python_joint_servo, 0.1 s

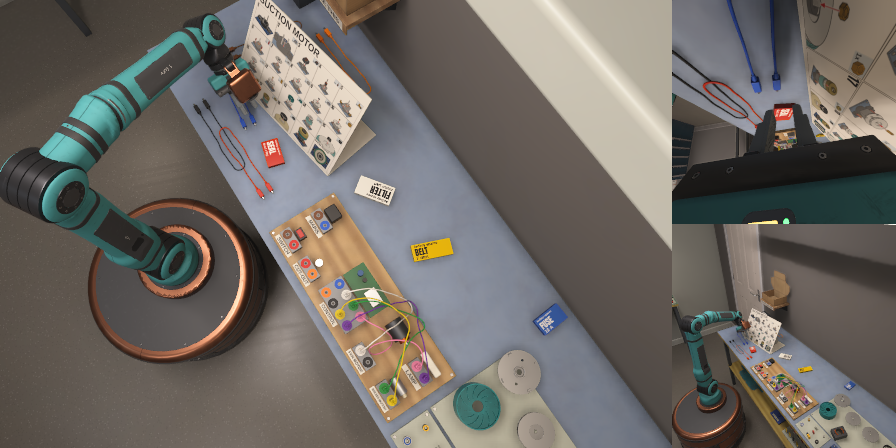R joints -9 -2 117 -34 87 127, 555 -44 68, -20 -60 -78, 95 -32 0, 25. Base. Camera 184 -614 1268, 19 14 -97, 57 -82 -1
arm.servo_j([-0.164, -0.027, 2.037, -0.591, 1.511, 2.212])
arm.gripper.move(0.025)
base.move(0.000, 0.000, 0.000)

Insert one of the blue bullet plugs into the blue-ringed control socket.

arm.servo_j([-0.164, -0.014, 2.067, -0.596, 1.471, 2.230])
